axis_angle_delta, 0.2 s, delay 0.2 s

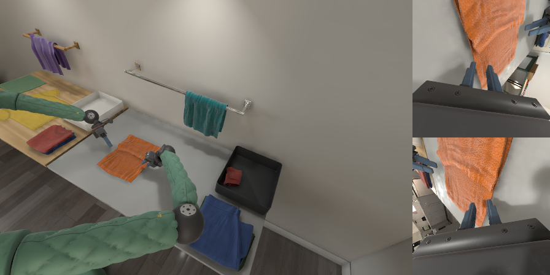R 764 -156 48, -16 68 -72, 39 -62 -68, 25. L 765 131 48, -17 -68 -71, -40 -61 68, 25. Base. Camera 250 -730 1011, 66 26 -70, 45 -89 9

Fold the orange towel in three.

right position: -3.4 -0.2 2.7; rotation: -0.43 -0.41 0.80 11.5; gripper: 3.4
left position: -3.4 0.3 2.6; rotation: 0.43 -0.44 -0.79 11.7; gripper: 3.4
base: 0.0 0.0 0.0
